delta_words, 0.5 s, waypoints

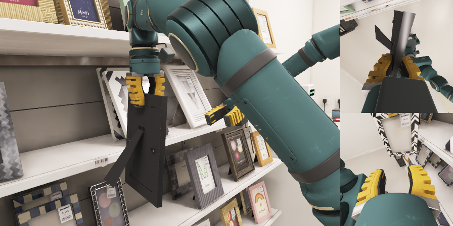R 137 139 879, -70 32 -64, -66 7 75, 48. L -58 69 731, 0 100 0, 87 0 49, 11. Camera 1376, 0 13 99, 100 2 0

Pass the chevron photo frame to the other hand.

R left 39 down 41 near 1 tipnear 9 ccw 6 tipleft 12 close 1 L right 24 down 34 away 19 cw 39 close 6
